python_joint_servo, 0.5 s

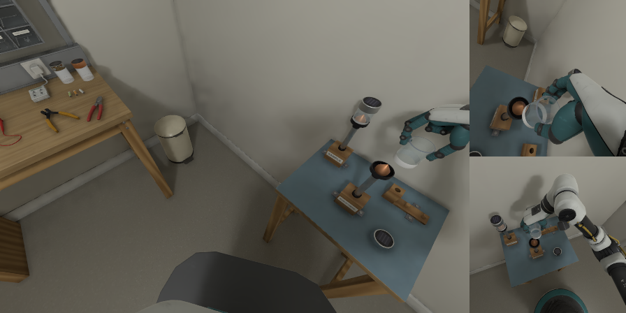R joints 38 49 113 75 -102 -11, 482 -342 1058, 0 0 -100, 76 66 0, 43, tips 15 18 124, 24 76 126, 6 76 125, -10 43 56, -22 42 51. Torso joints 318. Base. Camera 94 13 1411, 60 15 -79, 23 -97 -2
arm.servo_j([0.670, 0.857, 1.964, 1.314, -1.772, -0.191])
arm.gripper.move(0.043)
arm.move_thumb(0.015, 0.018, 0.124)
arm.move_index(0.024, 0.076, 0.126)
arm.move_middle(0.006, 0.076, 0.125)
arm.move_ring(-0.010, 0.043, 0.056)
arm.move_little(-0.022, 0.042, 0.051)
torso.move(0.318)
base.move(0.000, 0.000, 0.000)

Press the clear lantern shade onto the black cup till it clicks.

arm.servo_j([0.631, 0.799, 2.053, 1.257, -1.788, -0.119])
arm.gripper.move(0.028)
arm.move_thumb(0.019, 0.061, 0.108)
arm.move_index(0.021, 0.052, 0.120)
arm.move_middle(0.005, 0.053, 0.117)
arm.move_ring(-0.011, 0.042, 0.056)
arm.move_little(-0.021, 0.041, 0.051)
base.move(0.000, 0.000, 0.001)
